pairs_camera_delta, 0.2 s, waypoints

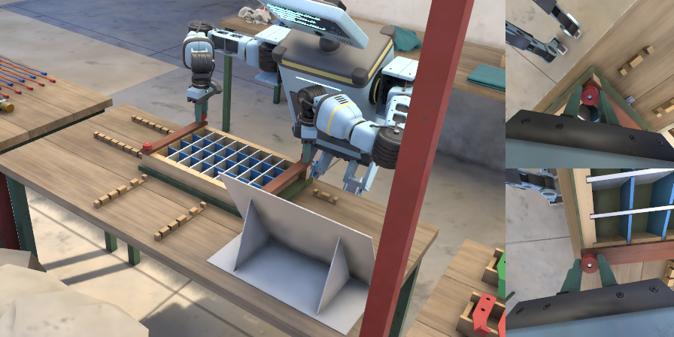R -188 -190 2014, -5 86 51, -48 43 -76, 29. L 173 -41 1803, -4 86 51, -4 51 -86, 29. Base. Camera 960, 5 -86 -51

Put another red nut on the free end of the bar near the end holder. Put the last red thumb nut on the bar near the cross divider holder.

R: position x=+0 y=+0 z=-1 rotation rx=-1.4 ry=+22.7 rz=+13.5 grip=-29 | L: position x=+0 y=+0 z=+0 rotation rx=-0.9 ry=+22.5 rz=+14.0 grip=-29 | base forward=+0 left=+0 turn_left=+0.0
